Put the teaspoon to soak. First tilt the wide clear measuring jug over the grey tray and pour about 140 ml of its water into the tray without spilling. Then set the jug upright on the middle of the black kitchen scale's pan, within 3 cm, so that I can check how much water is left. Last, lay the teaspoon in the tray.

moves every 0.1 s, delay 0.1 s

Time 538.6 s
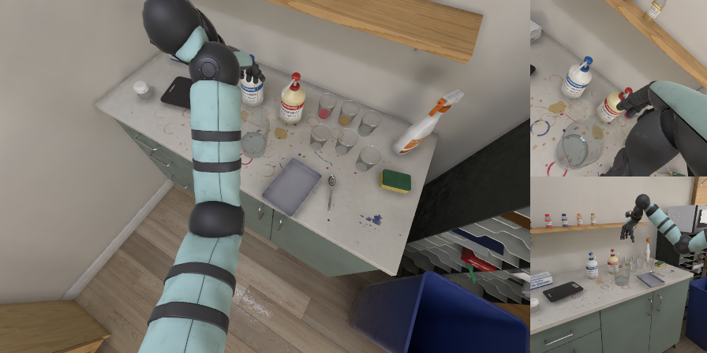C563 R481596357500600500552500586096t515488623i526605624m505606625r484606622l460602603e480597275

hold
B500502500
B501509500
B503517500
B505526500
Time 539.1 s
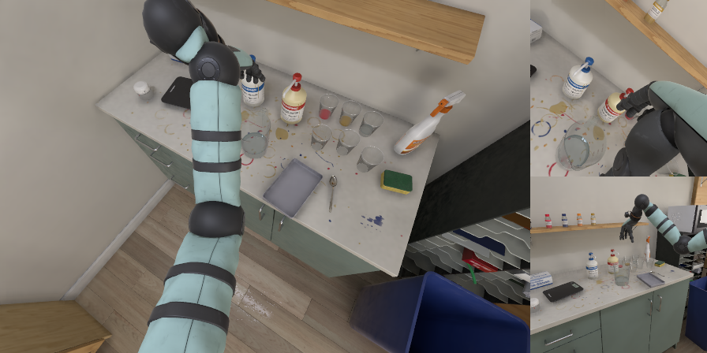C563 R476599357500600500552500585096t515488623i526605624m505606625r484606622l460602603e474600275

B506534500
B507542501
B508548501
B509554501
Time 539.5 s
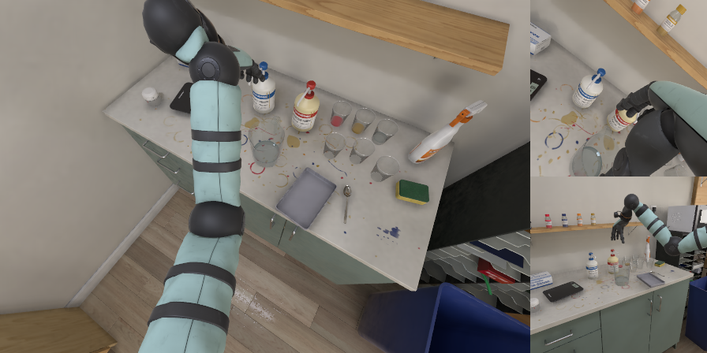C562 R473596363500600500552500586096t515488623i526605624m505606625r484606622l460602603e472597281

B509558500
B510562500
B511565501
B511567501
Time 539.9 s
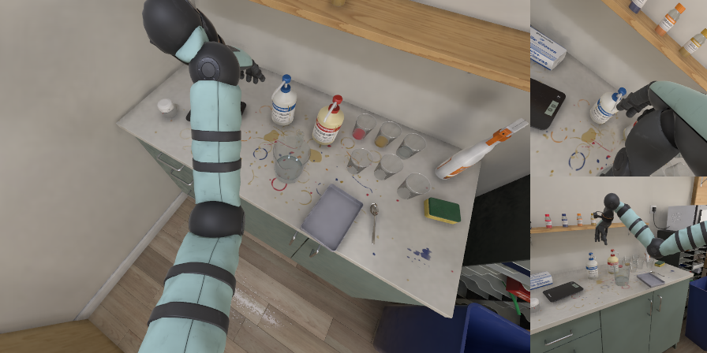C563 R471599366500600500552500585096t515488623i526605624m505606625r484606622l460602603e470600284

B511568501
B511567500
B511566500
B511563501
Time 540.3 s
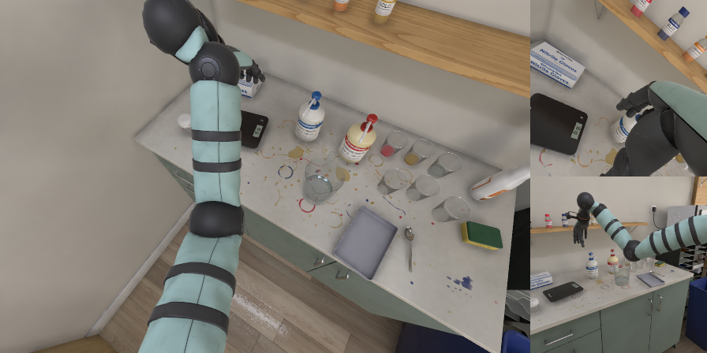C563 R475590360500600500551500586096t515488623i526605624m505606625r484606622l460602603e474591279

B510559501
B509554500
B508549500
B507543501
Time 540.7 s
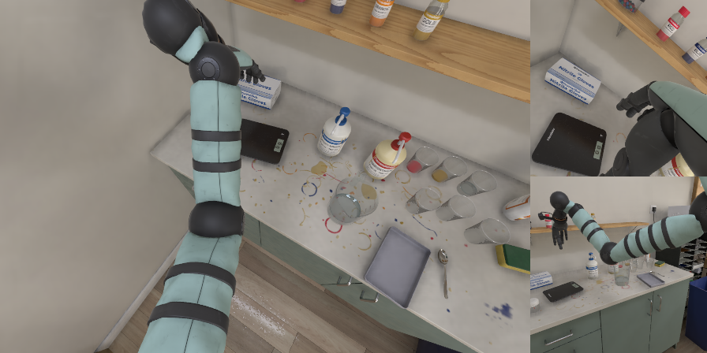C563 R475595361500600500552500586096t515488623i526605624m505606625r484606622l460602603e474596279

B506535501
B505527500
B503519500
B502511500
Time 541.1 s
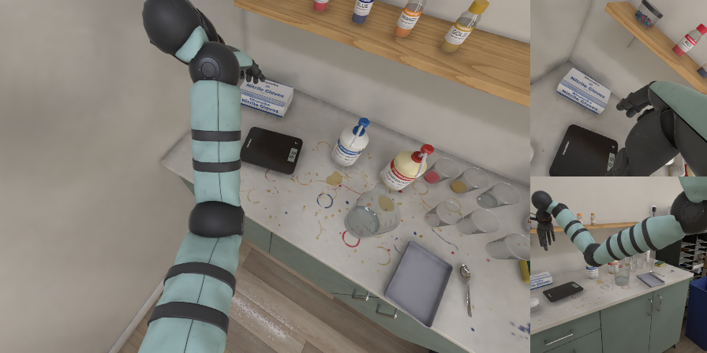C563 R480597363500600500552500586096t515488623i526605624m505606625r484606622l460602603e480598281

hold
hold
hold
hold
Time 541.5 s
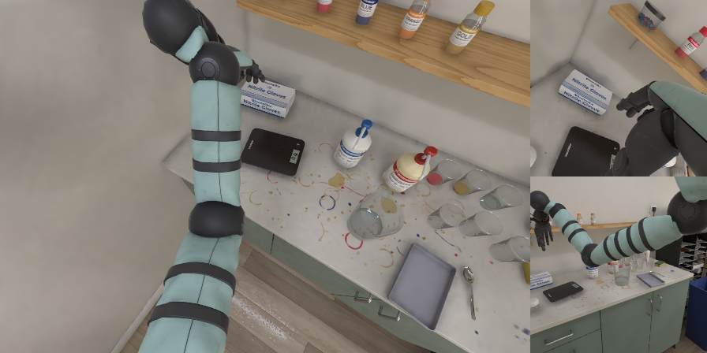C563 R477597358500600500552500585096t515488623i526606624m505606625r484606622l460602603e475598276

hold
Ri500501500
Rt500495498i501507497m500504498r500501499
Rt500485493i502517491m500512493r499508496l499504498
Rt500479488i503522485m500517489r499513492l497511492
Rt500480486i502520485m500522483r498519486l496518484
Ri501512487m500515487r498518485l496519482
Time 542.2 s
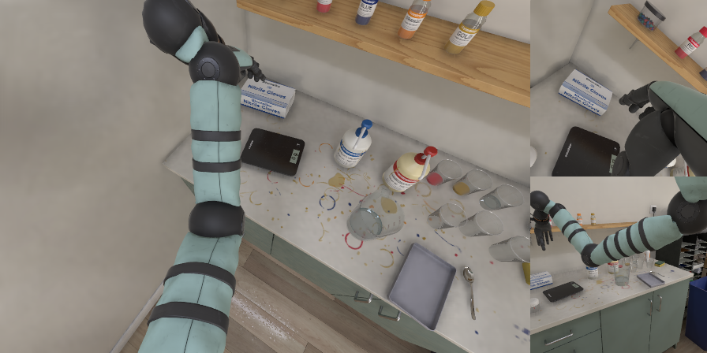C563 R477597358500600500552500585096t515472616i528623615m505621616r483616616l459609599e475598276

Rm500509492
Rr499507494
Rl499503495
R500501501
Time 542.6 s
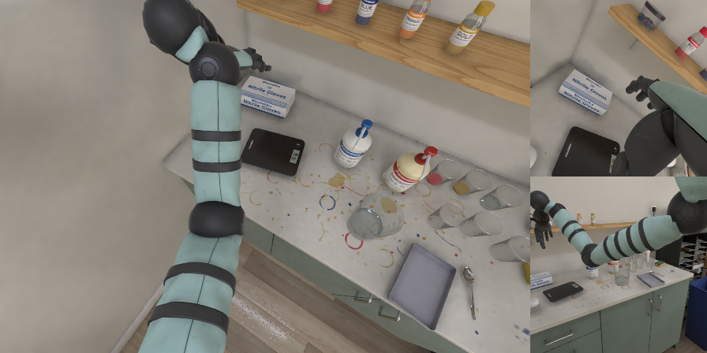C563 R477597358500600500552500585096t515463607i529632605m505633606r481632602l455623584e475598276

R501503502502502502500
R505506501505503503500
R512510495508504505500
R519514487510505507500
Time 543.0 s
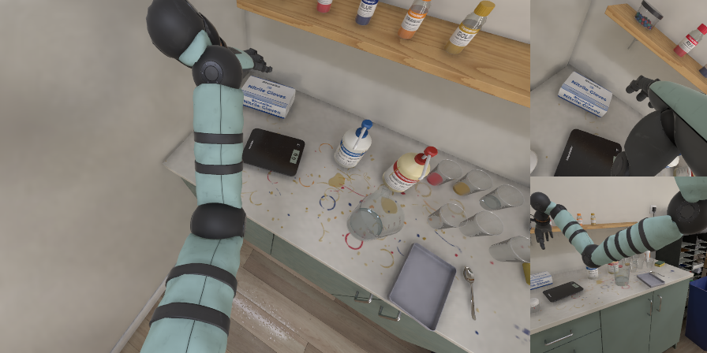C563 R478598358497600505555497583096t515463607i529632605m505633606r481633602l455623584e477603273

R524517481512506509500
R526519476513506509500
R526519473514507509500
R525519471514507509500
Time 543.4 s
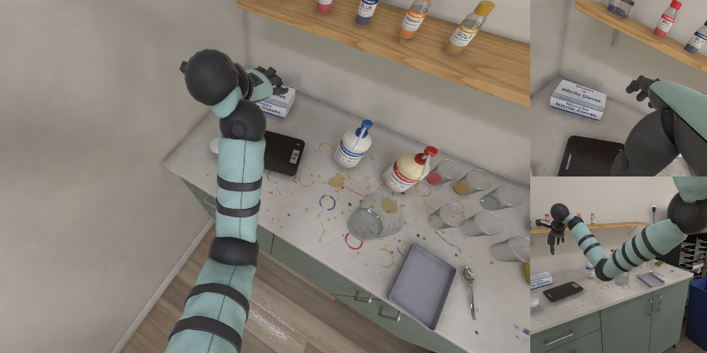C563 R488606350486596525563490577096t515463607i529632605m505633606r481633602l455623584e483621259

R524519469514508509500
R523519467514508509500
R523518467514508509500
R521516469513509508500
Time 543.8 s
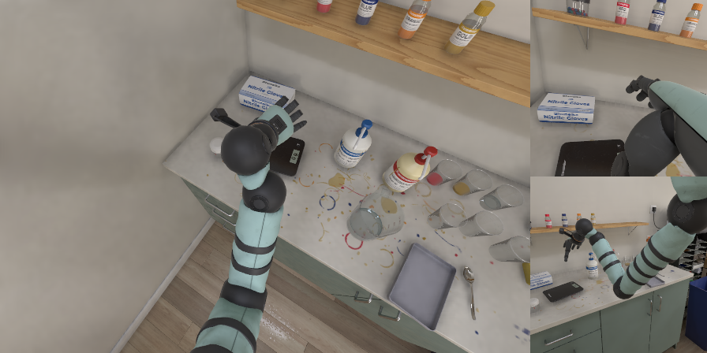C563 R498613337477585547574483566096t515463607i529632605m505633606r481633602l455623584e485638237

R517512476510507506500
R511508484507505504500e507507482
R503504493504503503500e514497500
R503502496503502502500e516492509
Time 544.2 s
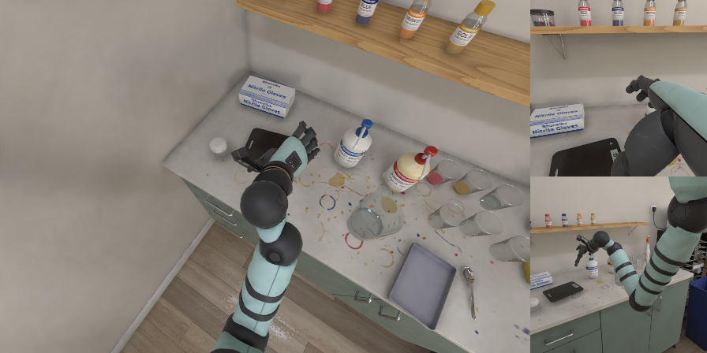C563 R504617328476576561581481556096t515463607i529632605m505633606r481633602l455623584e488641228

R504505495501501501500e515492510
R504506496e510494508
R503503499500500501500e506496506
R501502500e504497504
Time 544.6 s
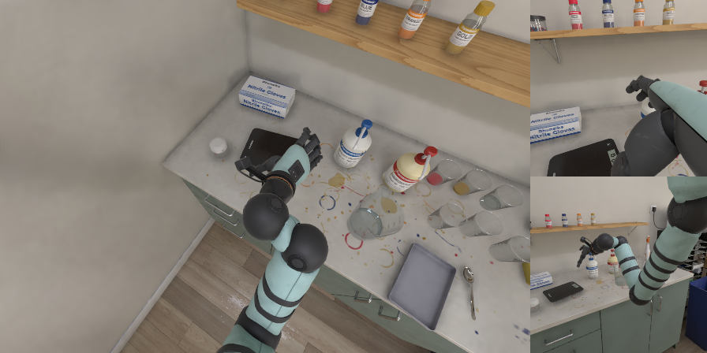C563 R506618325476574563582481554096t515463607i529632605m505633606r481633602l455623584e492639230

R501502500e502498503
hold
hold
hold
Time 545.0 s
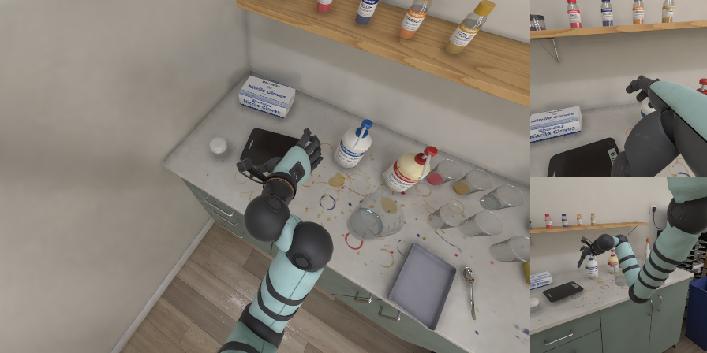C563 R506619325475574563582482554096t515463607i529632605m505633606r481633602l455623584e493639231

R503501497500502502500
R506503491501503504500e495509484
R511508483503503506500e488516468
R514511477505505508500e484518458
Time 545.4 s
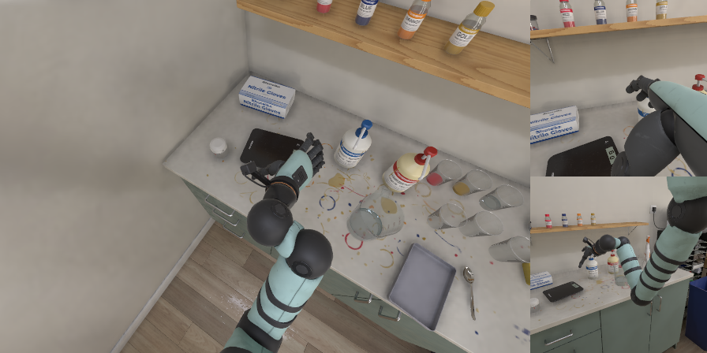C563 R509621322474571565585485551096t515463607i529632605m505633606r481633602l455623584e491642224

R516512475506506509500e479518456
R516511475506507508500
R516512474506508508500
R516515473508509508500
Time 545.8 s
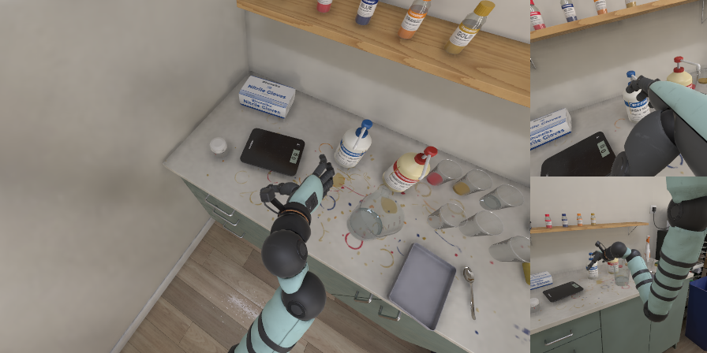C563 R514626312472563572590492542096t515463607i529632605m505633606r481633602l455623584e484648210

R518518471509511508500
R519520469509513507500
R520520470509514506500
R520522471509515505500
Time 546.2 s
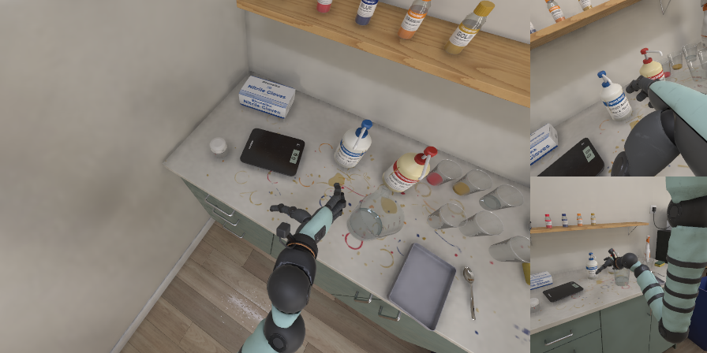C563 R523634299480548585597499524096t515463607i529632605m505633606r481633602l455623584e466650188

R520522473509516504500
R519521474508517502500
R520520476507517501500
R521520478507517501500
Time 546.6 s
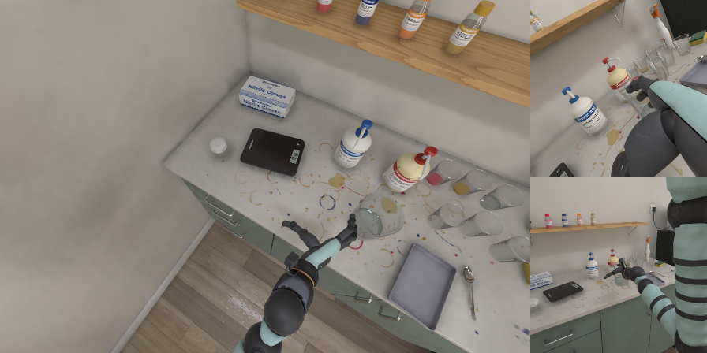C563 R533643287500537593600501499096t515463607i529632605m505633606r481633602l455623584e458648175

R521519480507517500500
R521519481506517499500
R521519483505517499500
R521517486505518498500
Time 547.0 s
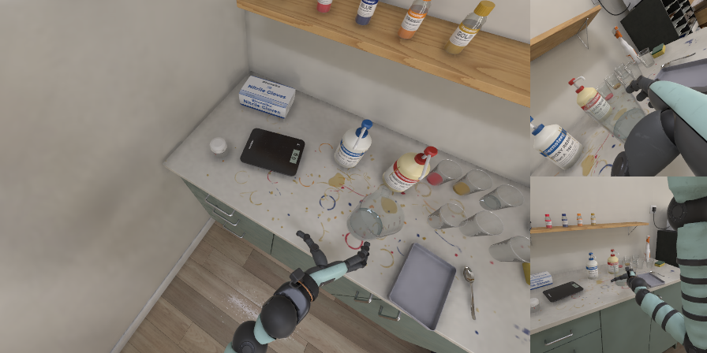C563 R542650279521529593597501477096t515463607i529632605m505633606r481633602l455623584e458647171

R521516488505518498500
R520516490505517498500
R518514492505517497500
R514511494504515497500
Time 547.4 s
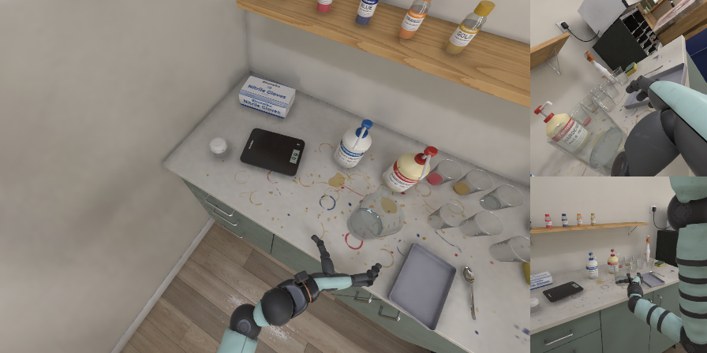C563 R553658272549520585586500450096t515463607i529632605m505633606r481633602l455623584e464649176

R510509495503513498500
R507506497502510499500
R504503499501506499500
R502502499501503499500
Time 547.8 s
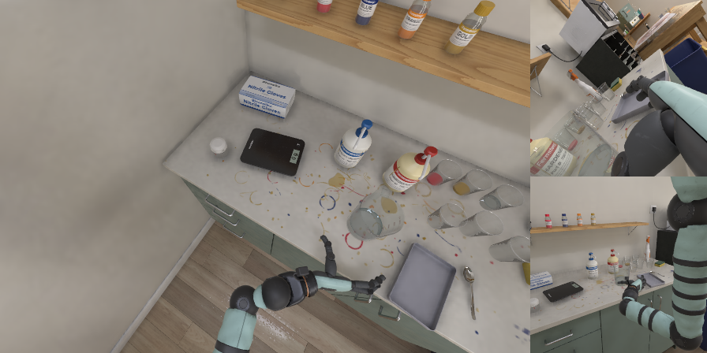C563 R557660270562516577578500437096t515463607i529632605m505633606r481633602l455623584e467650183

hold
R500500501
hold
Ri500499501m500498501r500499501l501498503
R502500504500502500500t500502501i499496504m500495504r501495504l501495506
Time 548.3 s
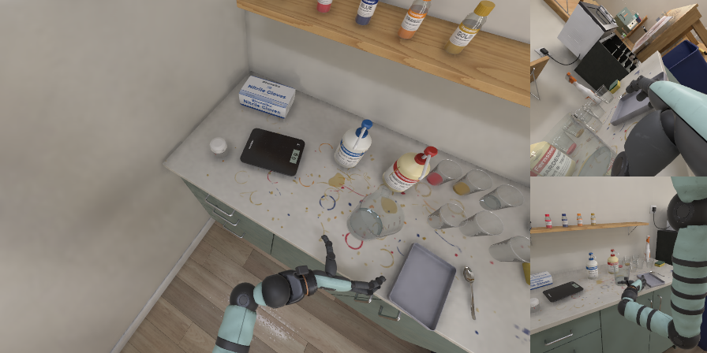C563 R557660270563515576577500437096t515463607i529632605m505633606r481633602l456623584e467650184

R504501509500503500500t500503502i499495505m500495505r501495505
R507500519500506500500t500504503i499495505m500495505r501495505
R511501525499509500500t500505503i499495504m500495504r500495504
R514501532500510500500t500502502i500498502m500498502r500496504
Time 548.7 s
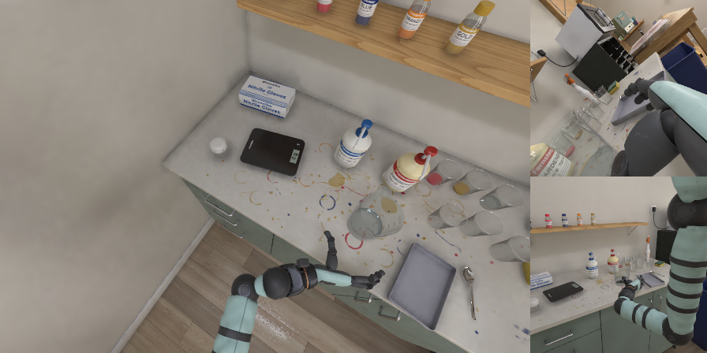C563 R560661275568515572573500431096t515466609i528626610m505627611r482627607l457618590e471650197

R516502530500511501500t500504503i500497502m500499501r500497502
R516501526500510501500t500501500i500499501r500499500
R517500522500509500500t500501501i500498501m500498501r500499500
R517501517499508500500
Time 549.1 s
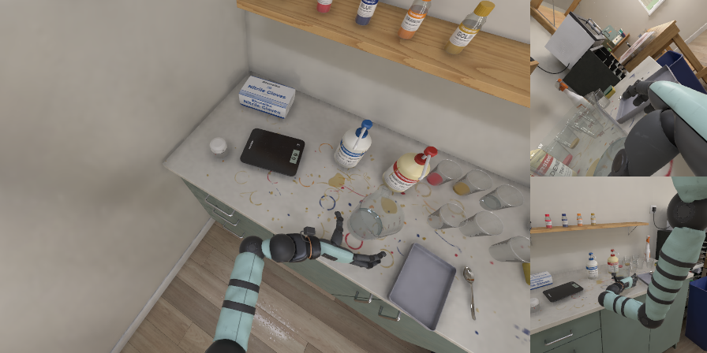C563 R567661287578515561561500421096t515469611i528624612m505625613r482624610l457618590e476646220

R516501517500508501500
R513501513500507501500
R510500510500505500500
R506501505
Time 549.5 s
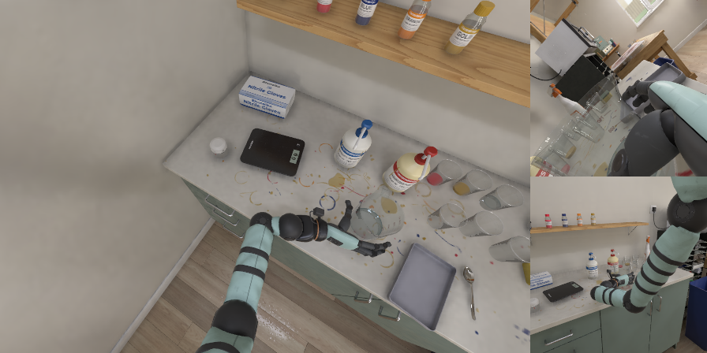C563 R574661293584515552552500415096t515469612i528623613m505624613r482623610l457618590e481639235

hold
hold
hold
Rt500501501l500499501
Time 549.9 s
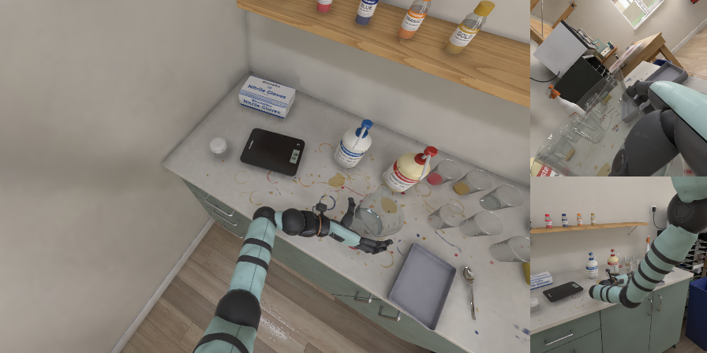C563 R575662294585515551551500414096t515469612i528623613m505624613r482623610l457618590e481639236

Rt500505504i500497503m500496503r500497503l501496504
Rt500505504i500496503m500496504r500496503l501495504
Rt500504503i499496503m500496503r500496504l501495504
Ri499495504m500495504r500496503l501496504
Rt500501501m500495504r500495503l501496503
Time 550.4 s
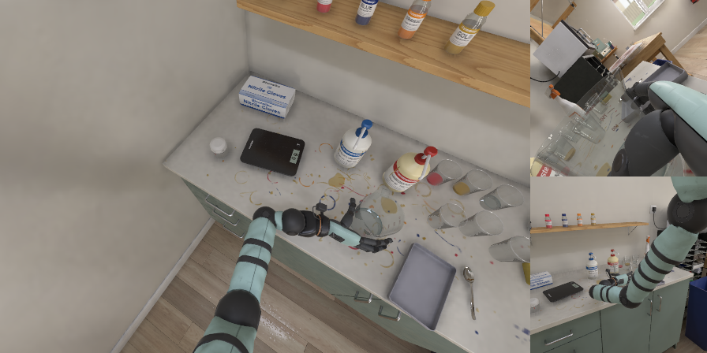C563 R575662294585516551551500414096t515474617i527618616m505620617r483619614l458612595e481639236

Rt500502500i499495503m500495503r501494504l501496504
Rt500503500i500499500m500494503l501495503
Rt500504501i500501499m500494503r500496503l501496503
Rt500505503m500495503r501495503l501496503
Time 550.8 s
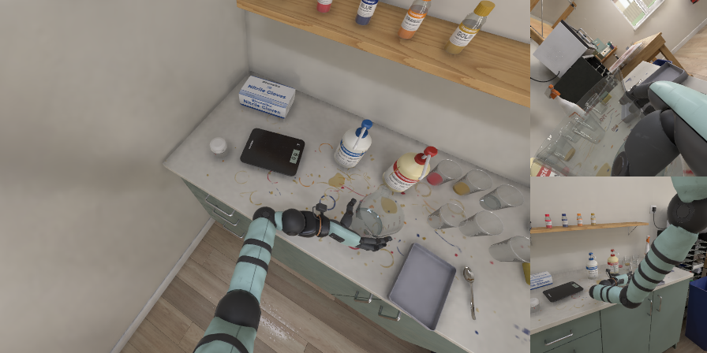C563 R575662294585516551551500414096t516478618i527615619m505612622r483613618l459606600e481639236

Rt500505503m500496503r501494503l501496503
Rt500503501m500495502r501494502l501495503
Rt500499499m500499500r501495501l501495503
Rt499501501r500499500
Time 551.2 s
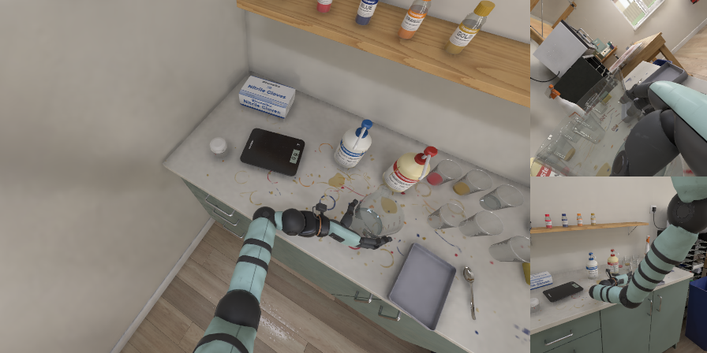C563 R575662294585516551551500414096t516483620i527616618m505608625r484606621l460601604e481639236

Rt499504502r500502500
Rt500505503l500498501
Rt500506502l501496502
Rt500510503i500496502m500497501r500498500l499504498
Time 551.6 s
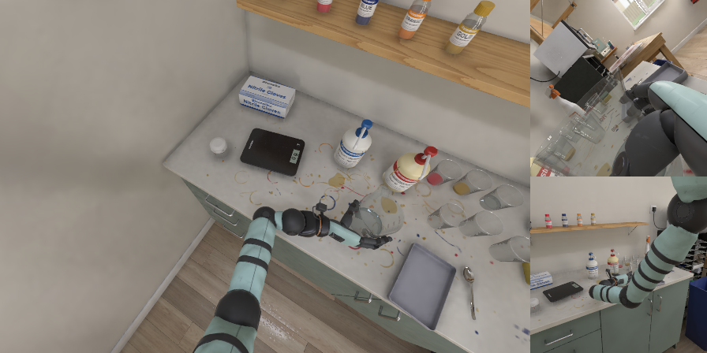C563 R575662294585516551551500414096t515484622i527616618m505609624r484608621l461599605e481639236

Rt500524504i499489504m500493501r500496501
Rt501536503i499483505m500488501r500495501
Rt501535503i500487504m500487502
Ri500489504m500486502r500494502l500499501
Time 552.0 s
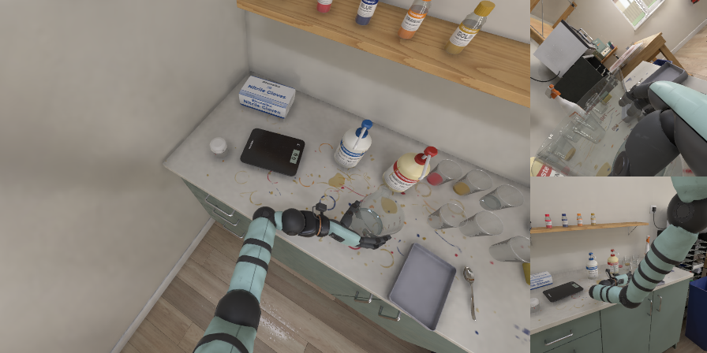C563 R575662294585515551551500414096t515490623i527610620m505608624r484607621l460603603e481639236

Ri500489504
Ri500489503
Ri500489503r500493502
hold
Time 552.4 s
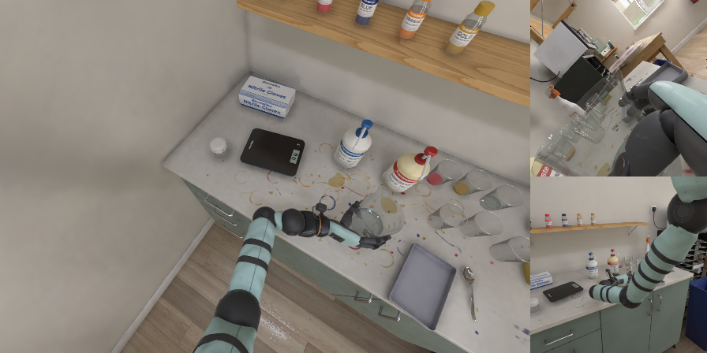C563 R575662294585515551551500414096t514489623i527610620m505608624r484607621l460601604e481639236

hold
R501494500
R501487499
R503480498502498500500
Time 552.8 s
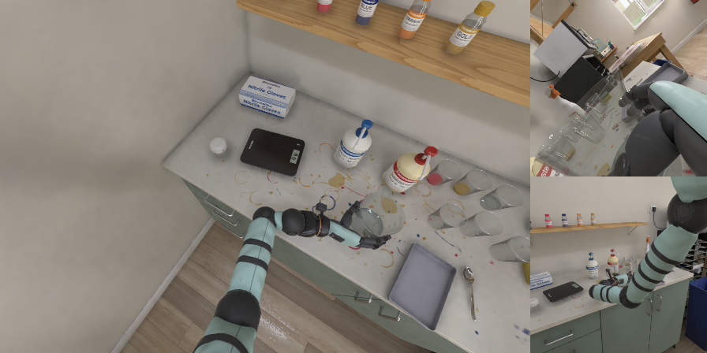C563 R575661294585516551551500414096t514489623i527610620m505609624r484607621l460601604e481639236

R505476496505495500500t503534502i500490503r500492502
R507481492508491500500
R509489490511488500500
R511495488512487500500t503533502i500489503m500484501r500491502
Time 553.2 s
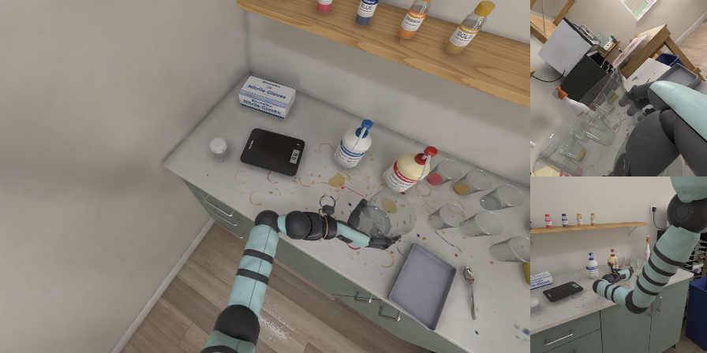C563 R577652292579511560559508420096t514490623i527611620m505609624r484608621l460601604e480645222

R511495489512487500500t503532502i500489504m500484502r500491502
R510496489512487500500i500489504r500490502
R510497489512486500500i500489504r500491502
R511497489512486500500i500488504r500491502
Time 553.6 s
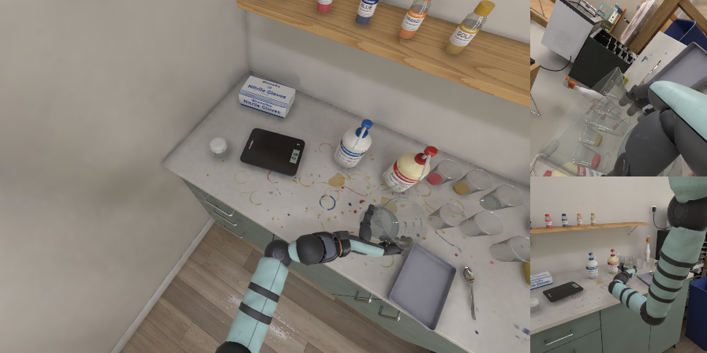C563 R581650287566499575574521436096t515490623i527612620m505609624r484608621l460601604e478649206

R511497489512487500500i500488504r500491502
R511498490512487501500i500488504r500491502
R511499489512487501500i500489504r500491502
R511499489513487500500i500489503r500491502
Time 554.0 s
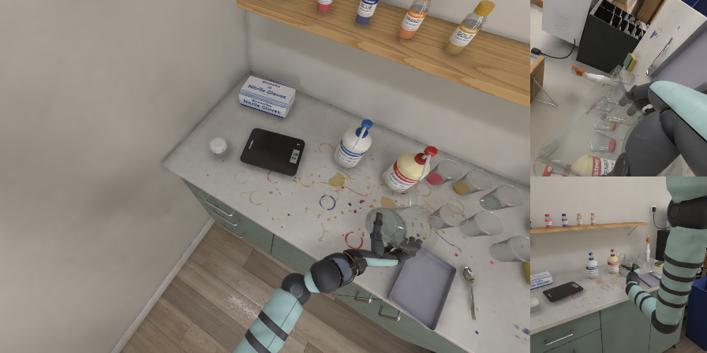C563 R586648283549485586585532457096t515490623i527612620m505609624r484608621l460601604e475650198

R511500490513487500500i500489503r500491502
R512500491512486501500i500489503r500491502
R512500491512486501500i500489504r500491502
R512500490512487501500i500489504m499483502r500491502
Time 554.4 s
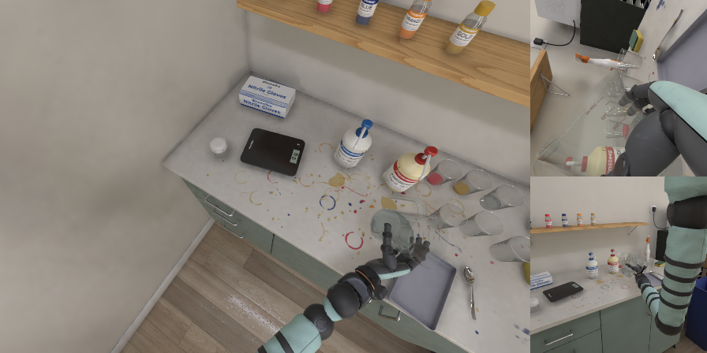C563 R589648279531469590591538481096t515490623i527611619m505609624r484608621l460601604e478650196

R512500491512487501500t502531502i500489504r500491502
R511500492510489500500i500489503m499483502r500491502
R509500493508491500500i501489503m499483502r500491502
R506500495506493501500i501489503m499483502r500491502
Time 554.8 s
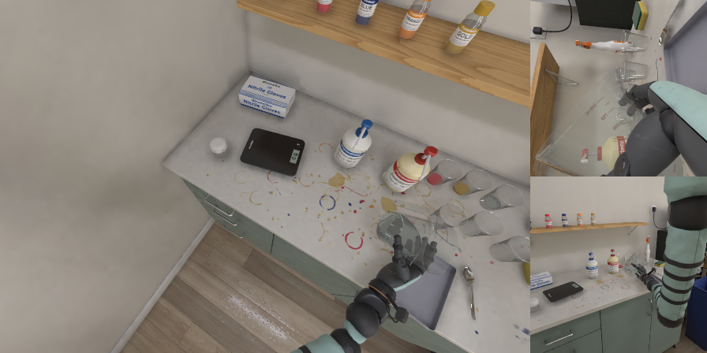C563 R593647275516455588592539504096t515490623i527612619m505609624r484608621l460601604e488649197

R504499497504496500500i501490503m499483502r500491502
R502500499502498500500i501490504m499483502r500491502
Ri501490504m499483502r500491502
Ri501489504m499483502r500491502
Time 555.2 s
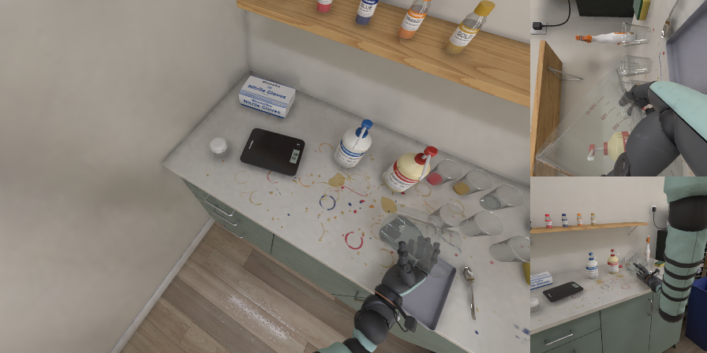C563 R594648273511451586591540511096t515490623i527612619m505609624r484608621l460601604e491648197

Ri501489503m499483502r500491502
Ri501489503m499483502r500491502
Ri501490503m499483502r500491503
R500499501502500501500i501490503m499483502r500491503
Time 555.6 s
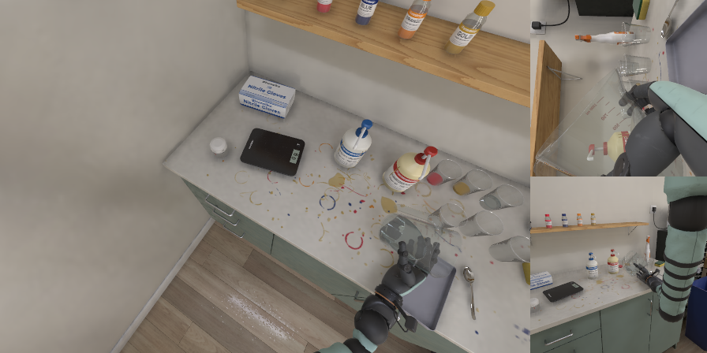C563 R594648273511451586591540511096t515490623i527612619m505609624r484608621l460601604e491648197

R500500501506500502500i501490503m499483502r500490503
R501501501509500503500t502530502i501490503m499483502r500489503
R501502501511500505500i501490503m499483502r500489503
R501501500511500506500i501490503m499483502r500489503
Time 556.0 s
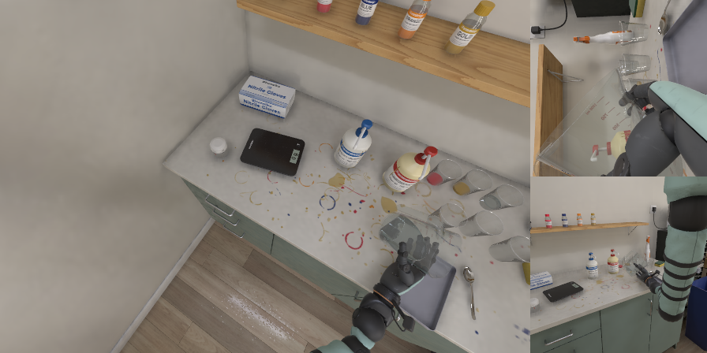C563 R595648273513443581590542515096t515490623i527612619m505609624r484608621l460601604e492648198

R501501500511500505500t501530502i501490503m499483502r500488503
R501499500510500504500i501490503m499483502r500488503
R501498500507500504500i501490503m499483502r500489503
R500497500505500503500i501490503m499483502r500489503
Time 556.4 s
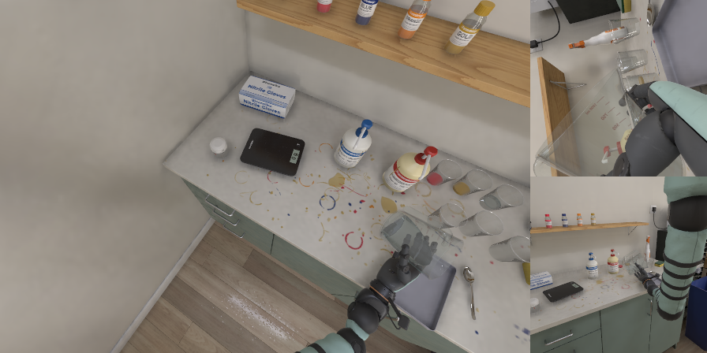C563 R595648273517433572587545521096t515490623i527612619m505609624r484608621l460601604e492648199

R501497500504500502500i501490503m499483502r500489503
R501498500503500501500i501490503m499482502r500489503
R501498500502500501500i501490503m499482502r500489503
R500498500502500501500i501490503m499482502r500489503
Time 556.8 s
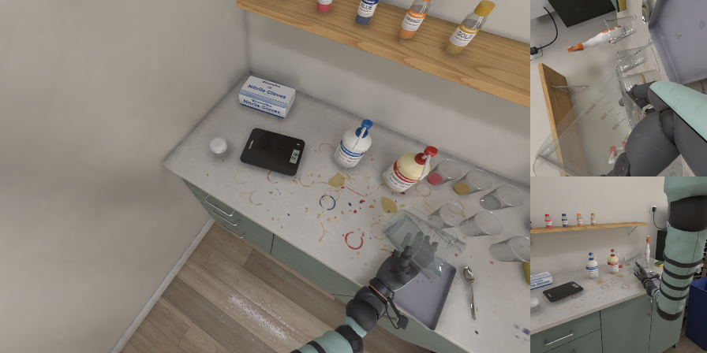C563 R595647272519429568585546524096t515490623i527612619m505609624r484608622l460601604e492648199

R500498500502500501500i501491503m499482502r500489502
R501498500502500502500i501491503m499482502r500489502
R501498500503500502500t500530502i502491503m499482502r500489503
R500498500503500501500i502490503m499482502r500488503
